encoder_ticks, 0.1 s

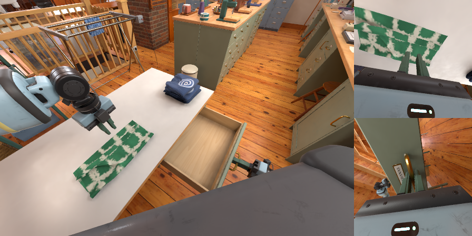R joints -9 50 -8 91 -7 43 -52, 336 -361 702, 74 65 -16, -12 -11 -99, 10. L joints 115 37 -92 98 92 -84 -74, 520 162 919, -1 -8 -100, 71 -71 5, 18. Torso joints 413. Base. Head -15 50. Camera 186 -18 1315, 62 -17 -77, -26 -97 0
1942,2617,1957,3081,1964,2539,1453,10,3361,2471,998,3163,3091,1093,1202,18,413,0,0,2048,1878,2617

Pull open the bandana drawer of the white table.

1943,2618,1957,3080,1964,2539,1455,0,3361,2470,998,3163,3091,1092,1203,18,413,0,0,2047,1878,2617
